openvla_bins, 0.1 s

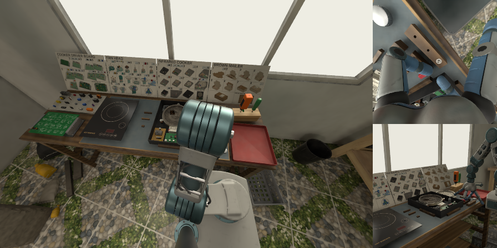R 87 146 758, 0 51 86, -100 -4 3, 18, tips 0 -19 127, 124 0 138, 0 19 127, -124 0 138. Base. Head 3 55. Camera 761, 0 -57 -82

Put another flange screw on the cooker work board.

127 115 121 128 128 128 29 128 128 128 128 128 128 128 128 128 128 128 128 128 128 128 128 128
